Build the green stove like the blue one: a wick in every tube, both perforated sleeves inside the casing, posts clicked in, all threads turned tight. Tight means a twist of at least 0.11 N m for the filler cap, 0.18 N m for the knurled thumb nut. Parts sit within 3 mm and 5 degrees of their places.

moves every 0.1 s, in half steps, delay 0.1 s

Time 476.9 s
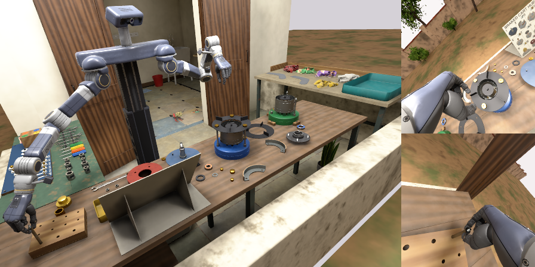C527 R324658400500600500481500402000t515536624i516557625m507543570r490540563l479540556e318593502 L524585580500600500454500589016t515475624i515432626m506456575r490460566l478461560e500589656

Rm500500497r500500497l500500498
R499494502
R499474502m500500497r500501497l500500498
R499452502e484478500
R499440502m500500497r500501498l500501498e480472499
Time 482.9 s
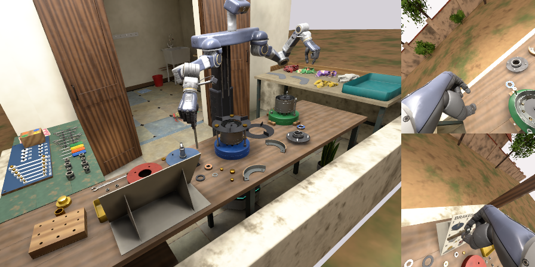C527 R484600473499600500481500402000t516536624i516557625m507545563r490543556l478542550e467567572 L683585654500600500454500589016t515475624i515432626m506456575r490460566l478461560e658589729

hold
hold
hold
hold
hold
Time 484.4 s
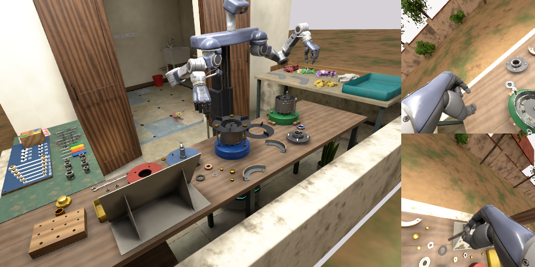C527 R502599498500600500522500402000t515536624i516557625m507545563r490543556l478542550e455575586 L682585654500600500454500589016t515475624i515432626m506456575r490460566l478461560e658589728

R565494590501458496500e485512525
R563492589502458499500e488514522
R563492589501458498500e494514515
R565494590501458498500e497516512
R565496590503458497500e500514506
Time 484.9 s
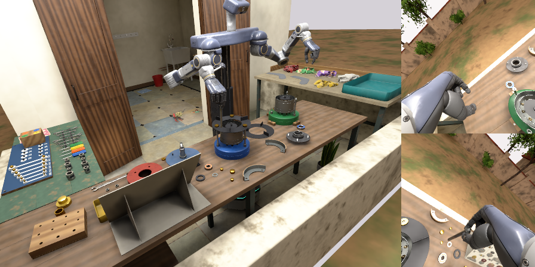C527 R520598522502600500557499418000t515536624i516557625m507545563r490543556l478542550e452579592 L682585653500600500454500589016t515475624i515432626m506456575r490460566l478461560e658589728

R566496588503460497500e504510499
R564498587501460498500e507512496
R564498587501458498500e511512490
R564498587501458498500e512510487
R563498589501458498500e515508481
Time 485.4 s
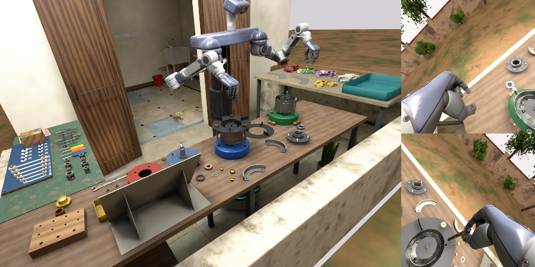C527 R538597545503600501584498446000t515536624i516557625m507545563r490543556l478542550e454582591 L683585653500600500454500589016t515475624i515432626m506456575r490460566l478461560e658589728

R563498589501460498500e521504475
R564498587501460498500e525500467
R564500587501460498500e533500461
R564500587501458498500e541498455
R564498587501458498500e546494450
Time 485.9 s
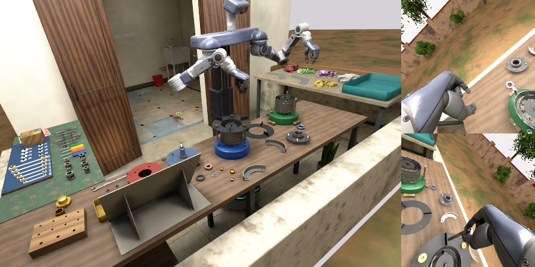C527 R555597569503600502598497482000t515536624i516557625m507545563r490543556l478542550e461583581 L683585653500600500454500589016t515475624i515432626m506456575r490460566l478461560e658589728

R562498587501460498500e558492447
R562500587501460498500e562492446
R564502587501460498500e575490445
R562508587501460498500e582494449
R562514585501458498500e591498454
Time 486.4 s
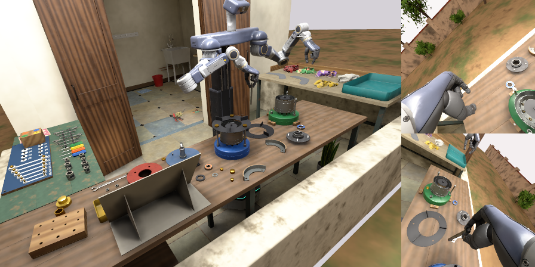C527 R573598593503600503598497520000t515536624i516557625m507545563r490543556l478542550e480580567 L683585653500600500454500589016t515475624i515432626m506456575r490460566l478461560e658589728

R561522582501458498500e595504461
R559530582501460496500e598512474
R557540581501460496500t503510497e597520485
R556546579501460498500e600520491
R554548577501460498500e599520500
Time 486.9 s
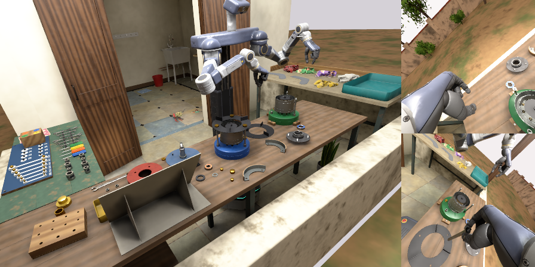C527 R590606615503600505583495556000t516536624i516557625m507545563r490543556l478542550e507582560 L683585654500600500454500589016t515475624i515432626m506456575r490460566l478461560e658589729

R554548577501460498500e601522508
R554550577501460496500e599520516
R554550577501460496500
R554548577501460498500
R554548577501460498500
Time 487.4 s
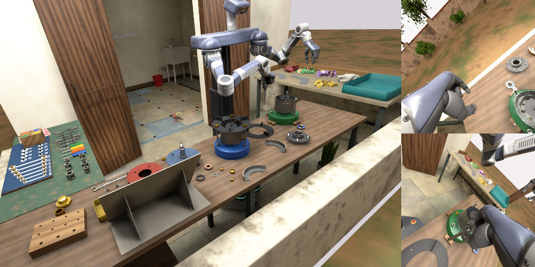C527 R605620636502600506555495583000t516536624i516557625m507545563r490543556l478542550e535588565 L683585654500600500454500589016t515475624i515432626m506456575r490460566l478461560e658589729

R555548575501460496500
R551546572501462496500e587510552
R542538561499468498500t501510497
R529526545499476498500
R514514524501486498500
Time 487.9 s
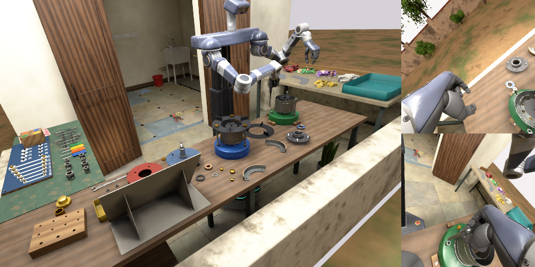C527 R619632655500600505524495597000t516536624i516557625m507545563r490543556l478542550e557590578 L683585654500600500454500589016t515475624i515432626m506456575r490460566l478461560e658589728

R504504509
hold
hold
hold
hold
